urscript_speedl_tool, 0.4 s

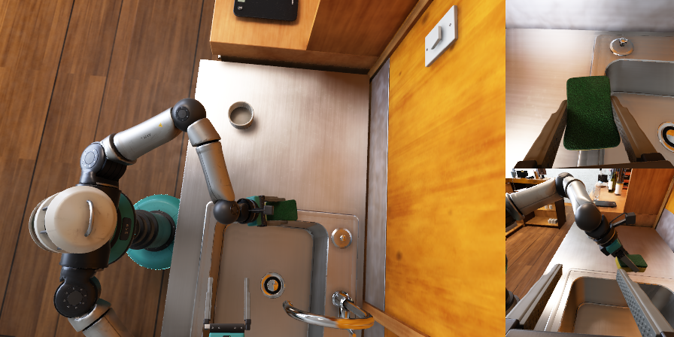R -58 906 -111, 0 37 93, 100 5 -2, 80. L 94 1052 83, 70 71 6, 9 -1 -100, 57. Camera 2045, 0 98 20, 100 0 0

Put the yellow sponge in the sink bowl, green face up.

speedl(in_tool([0.000, 0.000, 0.000, 0.00, 0.00, 0.00]), a=5) # right
rq_move(0) # right
speedl(in_tool([-0.109, 0.202, 0.038, -0.21, -0.15, 0.21]), a=5) # left
rq_move(76) # left
